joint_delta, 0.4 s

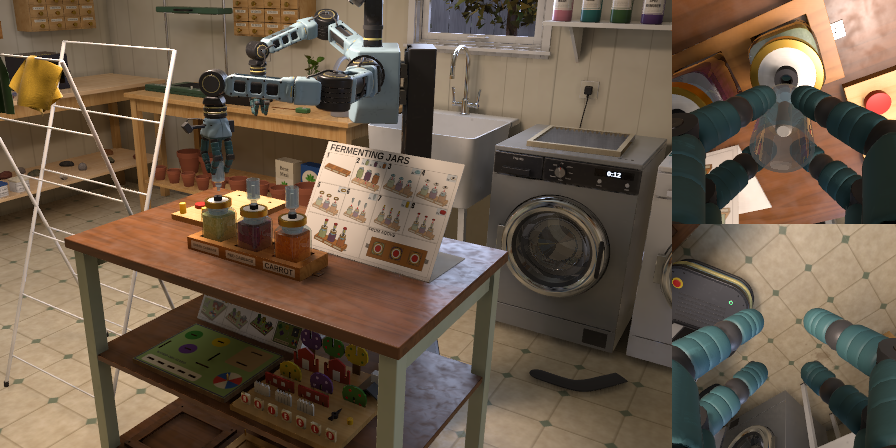R joints -49 133 44 103 -66 72 -72, 474 -251 231, 0 0 -100, 39 -92 0, 22, tips 19 -19 131, 19 19 131, -19 19 131, -19 -19 131. L joints 87 81 -82 80 -94 95 -54, 446 545 223, 0 4 -100, 61 -79 -3, 8, tips 19 11 130, 19 -12 130, -19 -12 130, -19 12 130. Torso joints 751. Base. Camera 25 2218 678, 6 -94 -34, -100 -7 1

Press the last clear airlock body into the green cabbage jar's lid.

R499500499501499499501501t500499500i500500500m500500500r500500500 L498490475483504479494493t499495498i501511496m501513494r501488495 T501 B500500500
